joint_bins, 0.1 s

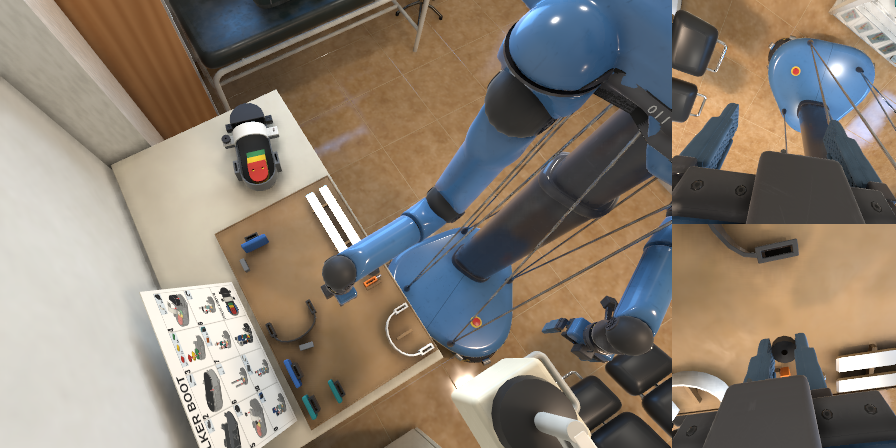R joints 16 0 104 0 -104 5, 420 -314 73, 0 0 -100, -36 -93 0, 25. L joints 0 -46 140 0 -95 0, 166 216 104, 0 0 -100, 0 -100 0, 94. Torso joints 755. Base. Camera 563 -199 1121, -26 -22 -94, -63 78 -1

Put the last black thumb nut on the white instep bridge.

134 132 124 128 129 138 0 127 128 128 128 128 129 255 128 128 128 128
